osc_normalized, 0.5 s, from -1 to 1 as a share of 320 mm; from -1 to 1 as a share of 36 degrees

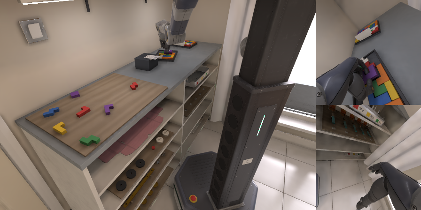R 220 -331 624, -1 0 -100, 100 1 -1, 96, tips 15 -12 123, 21 106 124, 4 106 125, -13 107 122, -28 104 102. L 693 127 905, 0 -1 -100, -91 40 -1, 7, tips 18 -31 107, 19 -61 108, 7 -45 63, -10 -43 55, -22 -42 51. Base. Camera -590 474 1327, 81 -16 -56, -22 -97 -4

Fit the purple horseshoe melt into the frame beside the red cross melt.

[0.000, 0.000, 0.000, 0.000, 0.000, 0.000, -1.00, 0.000, 0.000, 0.000, 0.000, 0.000, 0.000, 0.000, 0.000, 0.000, 0.000, 0.000, 0.000, 0.000, 0.000, 0.000, 0.000, -0.002, -0.009, 0.000, 0.000, 0.000, 1.00, 0.000, 0.000, 0.000, 0.000, 0.000, 0.000, 0.000, 0.000, 0.000, 0.000, 0.000, 0.000, 0.000, 0.000, 0.000, 0.000, 0.000, 0.000]
